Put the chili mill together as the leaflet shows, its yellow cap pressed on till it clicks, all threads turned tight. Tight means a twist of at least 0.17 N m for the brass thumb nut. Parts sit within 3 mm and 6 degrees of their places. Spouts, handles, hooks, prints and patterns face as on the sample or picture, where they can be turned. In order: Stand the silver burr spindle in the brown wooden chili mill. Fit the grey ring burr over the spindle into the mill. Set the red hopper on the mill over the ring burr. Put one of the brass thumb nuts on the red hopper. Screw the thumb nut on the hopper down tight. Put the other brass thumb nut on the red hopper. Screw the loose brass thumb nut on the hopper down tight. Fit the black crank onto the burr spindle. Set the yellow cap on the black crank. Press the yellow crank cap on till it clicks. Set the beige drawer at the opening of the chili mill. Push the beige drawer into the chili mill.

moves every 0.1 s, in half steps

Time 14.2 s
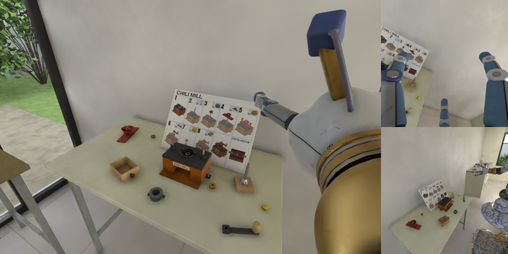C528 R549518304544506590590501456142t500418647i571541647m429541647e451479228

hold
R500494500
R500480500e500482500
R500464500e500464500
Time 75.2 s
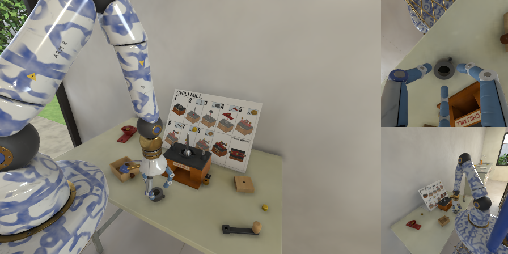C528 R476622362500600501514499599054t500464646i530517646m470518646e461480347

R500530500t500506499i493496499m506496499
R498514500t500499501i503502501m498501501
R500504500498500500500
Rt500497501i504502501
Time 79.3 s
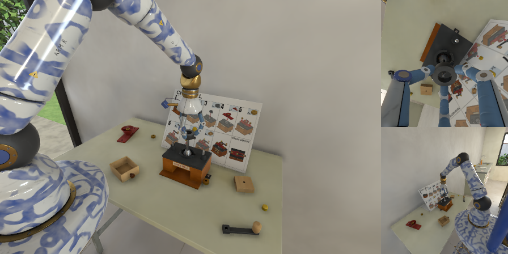C528 R504585400498600501545500589044t500470646i526515646m474515646e457478350

R500558498
R498558500
R498548500
R498538500
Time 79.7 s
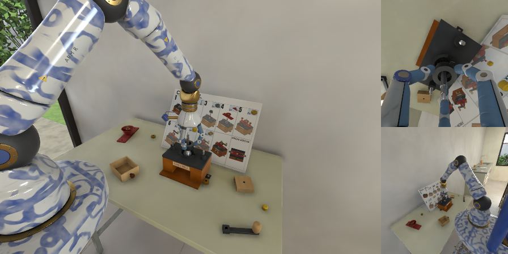C528 R504598400499600500545500589044t500470646i526515646m474515646e460483354

R500518500
hold
R500498498i482490492
hold
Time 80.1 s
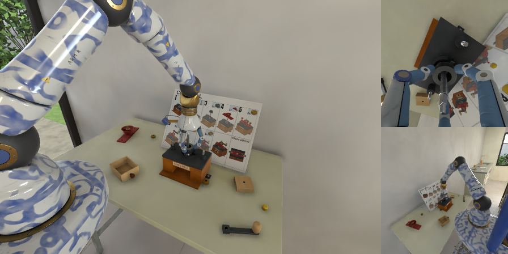C528 R504600400499600501545500589044t500470646i526515646m474515646e461484355

R500498500
hold
R500498500500498500500
R498500498498496500500
R498504498
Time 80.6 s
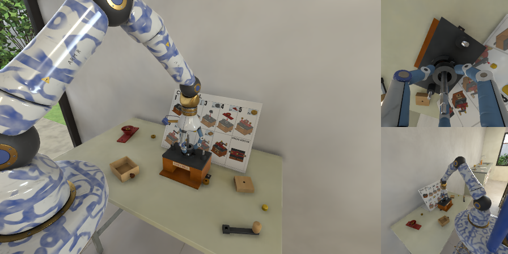C528 R504600400499600500544500590044t500470646i526515646m474515646e461484355

R498506498
R500508498
R500508500
R500508500
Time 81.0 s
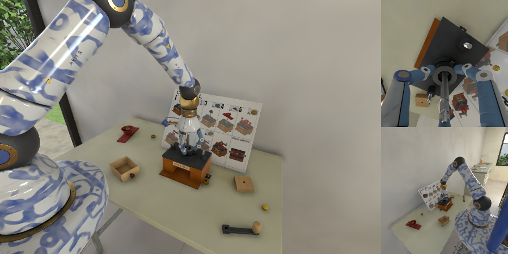C528 R504602399499600500543501590044t500470646i526515646m474515646e462485356

R500508500
R500508500
R500508500
R500506500
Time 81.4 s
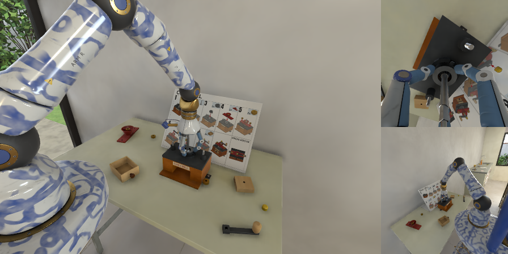C528 R504604399499600500543501590044t500470646i526515646m474515646e462486357

R500498500
hold
hold
Ri482490492m518489492
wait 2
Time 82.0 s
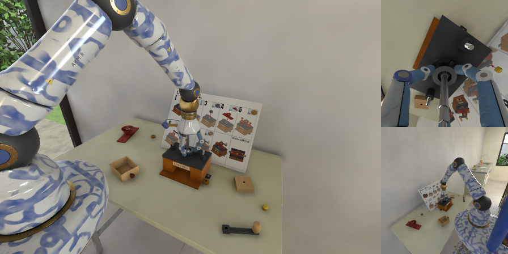C528 R504604399499600500543501590044t500470646i526515646m474515646e462486357

Rt500513495i483491493m517491493
Rt500506498i492496497m508496497
Rt500499500i501500500m500501500
Rt500499500m499501500
Rt500499500i501501500m499501500
R500498498t500498500i501501500m498501500
Rt500496500i503502500m497502500
